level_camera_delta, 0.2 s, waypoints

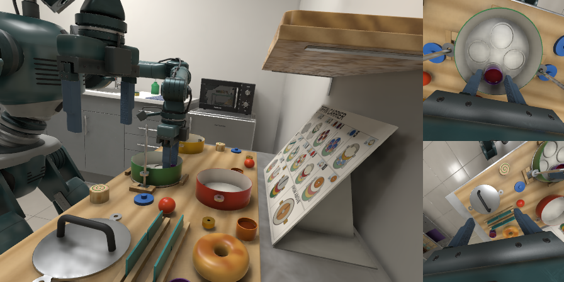R -170 85 379, 0 100 0, 46 0 89, 87. L -92 249 631, 0 100 1, 18 -1 98, 49. Base. Camera 1127, 3 26 97, 99 -11 0

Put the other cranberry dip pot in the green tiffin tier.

R532529472500505500465 L502459505500500500505 B500500500
